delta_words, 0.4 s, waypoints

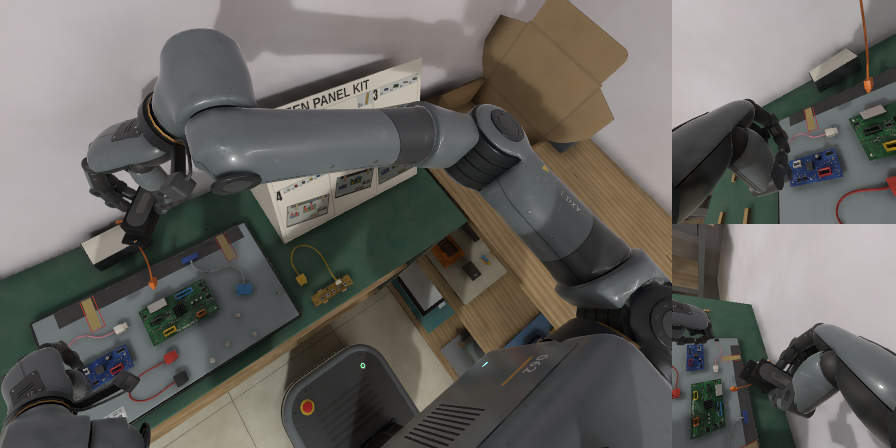R -180 426 217, -1 99 -12, -99 0 14, 27, tips 17 25 123, 25 68 124, 6 68 124, -13 42 57. L -293 637 18, -2 100 4, 77 4 -63, 0, tips 17 -39 107, 24 -50 108, 6 -44 68, -13 -41 61. Base. Camera 733, 16 89 43, 98 -18 0

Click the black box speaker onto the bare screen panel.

R left 36 down 2 near 11 cw 2 tipleft 1 close 15t502519495i499489497m500492497r500499500 L right 1 open 1t500499499i500501499m500500500r500500500 B500500500
